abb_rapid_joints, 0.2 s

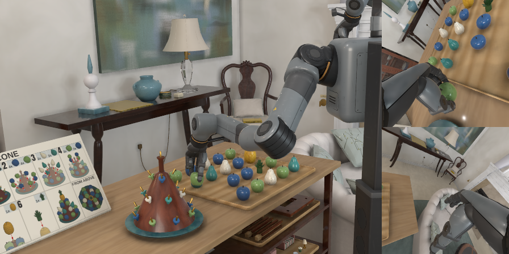R joints 84 56 -43 99 -111 99 -126, 544 -64 505, 0 0 -100, 100 0 0, 96, tips 17 -13 122, 29 106 123, 6 107 125, -18 107 121. L joints -46 31 29 123 40 -62 -6, 243 563 96, -21 11 -97, -96 -21 18, 44, tips 17 -15 124, 26 -76 125, 6 -75 124, -13 -42 58. Torso joints 750. Base. Camera -1316 632 645, 97 -3 -23, -4 -100 -4
T_ROB_R: MoveAbsJ [84.1,55.8,-42.8,99.2,-111.3,99.2,-125.8], vmax, fine, tool0;
T_ROB_R: g_MoveTo 96.0;
T_ROB_R: Set_thumb [16.8,-12.7,121.9];
T_ROB_R: Set_index [29.1,106.0,123.5];
T_ROB_R: Set_middle [5.6,107.0,124.6];
T_ROB_R: Set_ring [-18.0,106.8,121.1];
T_ROB_L: MoveAbsJ [-45.7,30.7,28.6,123.0,40.2,-62.2,-6.3], vmax, fine, tool0;
T_ROB_L: g_MoveTo 43.6;
T_ROB_L: Set_thumb [17.2,-15.2,123.6];
T_ROB_L: Set_index [26.1,-75.6,124.6];
T_ROB_L: Set_middle [5.6,-75.0,124.2];
T_ROB_L: Set_ring [-13.4,-41.5,57.6];
Set_torso [749.8];
Set_base [0.0,0.0,0.0];

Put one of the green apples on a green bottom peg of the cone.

T_ROB_L: MoveAbsJ [-46.0,33.8,31.8,121.0,36.8,-68.0,-1.9], vmax, fine, tool0;
T_ROB_L: g_MoveTo 29.2;
T_ROB_L: Set_thumb [18.1,-31.0,121.7];
T_ROB_L: Set_index [25.2,-67.2,123.5];
T_ROB_L: Set_middle [5.6,-66.6,122.2];
T_ROB_L: Set_ring [-13.4,-42.2,56.4];
Set_base [-0.3,0.0,0.0];
